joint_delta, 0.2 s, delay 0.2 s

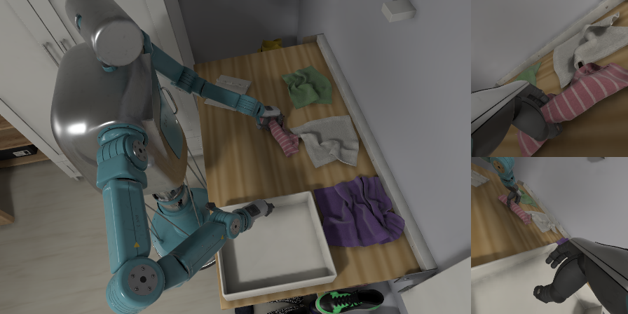R joints 21 91 -57 128 39 -22 41, 340 -318 936, 1 10 -99, 91 42 5, 50, tips 15 14 124, 21 79 125, 4 80 125. L joints 27 12 -45 80 -9 -72 70, 506 132 800, 2 -3 -100, -92 -39 0, 31, tips 15 -25 124, 21 -70 125, 4 -72 125. Torso joints 391. Base. Camera 305 -713 1915, 1 55 -84, 98 -18 -11

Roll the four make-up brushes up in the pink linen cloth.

R500500500500500500500501t500500500i500501500m500500500 L493504497521481494509482t500491498i499507499m500504499 B500500500
